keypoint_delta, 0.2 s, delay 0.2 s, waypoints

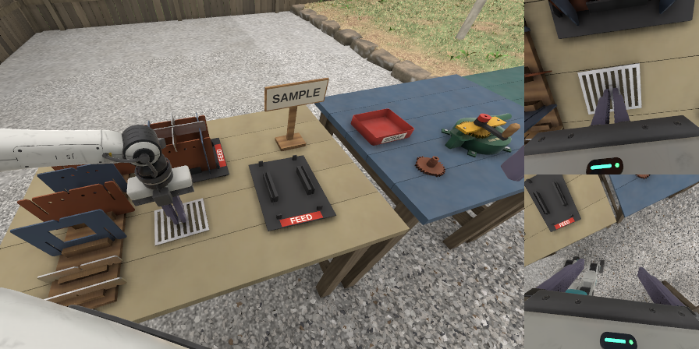R 360 183 160, 0 100 0, 97 0 -26, 128. L -227 532 321, 0 100 0, 95 0 32, 9. Head 15 48. Camera 1353, 0 74 67, 100 0 0

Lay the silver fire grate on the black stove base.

R499500501500500499501500500 L498494500493500497510500502 E499500
